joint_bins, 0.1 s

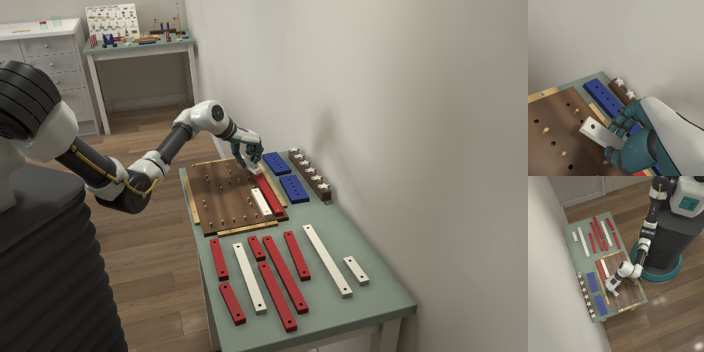R joints 30 -3 76 -25 -69 32, 615 -276 65, 8 -5 -100, 86 -51 9, 17, tips 14 32 124, 24 63 125, 6 63 125, -10 43 56, -22 41 51. Torso joints 399. Base. Camera -405 -818 663, 79 38 -49, 41 -91 -4

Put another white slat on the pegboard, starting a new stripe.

128 129 127 129 129 128 5 128 128 128 128 128 128 128 128 128 128 128 128 128 128 128 128 119 143 128
